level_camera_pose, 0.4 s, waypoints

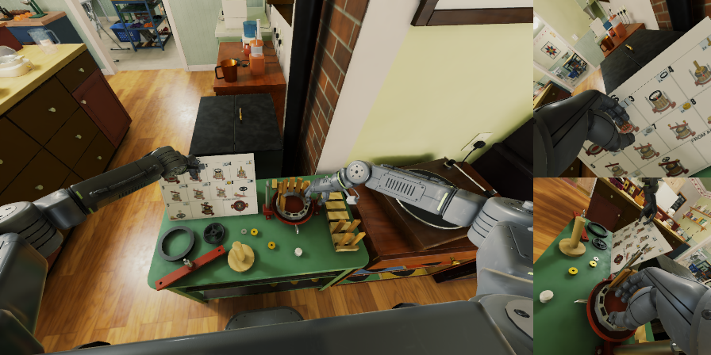R 175 603 365, -4 99 -10, -94 -1 35, 24, tips 12 21 105, 20 58 105, 5 57 105, -8 34 56, -18 33 50. L -263 560 458, 5 100 2, 16 1 -99, 20, tips 12 -23 105, 20 -55 106, 5 -56 105, -8 -33 56, -18 -33 50. Base. Head -6 52. Camera 787, 0 78 62, 100 0 0
R544651341496599490406499535024t500500500i500500500m500500500r500500500l500500500 L434640365505600502516501401020t500500500i500500500m500500500r500500500l500500500 B500500500 E500500

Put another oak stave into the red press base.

R561654336487598489435500576024l501500500 Li500501500
